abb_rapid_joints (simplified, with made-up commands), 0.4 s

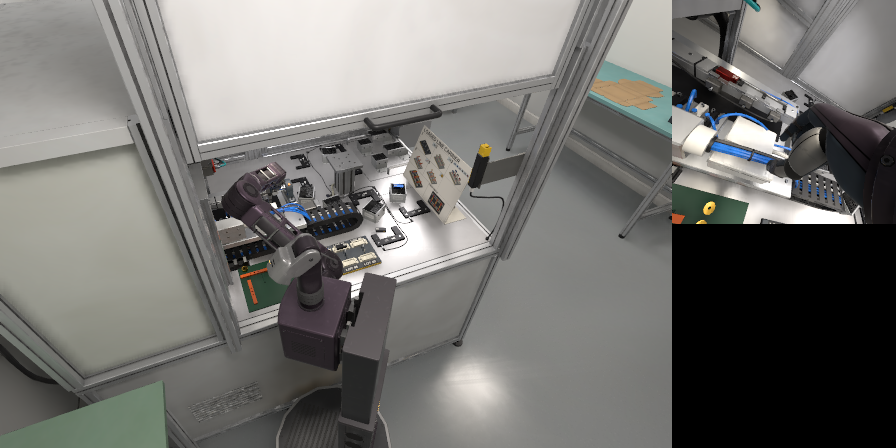R joints 131 -1 107 107 -94 -41 -46, 398 -501 314, 10 6 -99, 44 -90 -1, 19, tips 12 17 105, 13 61 106, 6 37 62, -9 34 55, -18 33 50. Torso joints 730. Base. Camera -168 518 1252, 20 -69 -69, -96 -28 0
MoveAbsJ [131.0,-1.5,107.1,107.4,-94.1,-40.7,-46.3], v10, fine, tool0;
g_MoveTo 18.8;
Set_thumb [12.2,17.5,104.8];
Set_index [12.7,61.1,105.8];
Set_middle [5.6,36.7,61.9];
Set_ring [-8.5,34.3,55.1];
Set_little [-18.2,32.9,50.3];
Set_torso [729.7];
Set_base [0.0,0.0,0.0];

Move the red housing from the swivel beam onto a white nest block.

MoveAbsJ [125.4,3.3,112.5,88.6,-94.7,-43.7,-35.1], v300, fine, tool0;
g_MoveTo 19.3;
Set_thumb [12.4,16.9,104.7];
Set_index [12.7,61.2,105.7];
Set_middle [5.6,36.6,61.7];
Set_ring [-8.6,34.2,54.7];
Set_little [-18.0,33.0,49.7];
Set_torso [730.6];
Set_base [-0.1,0.0,0.0];
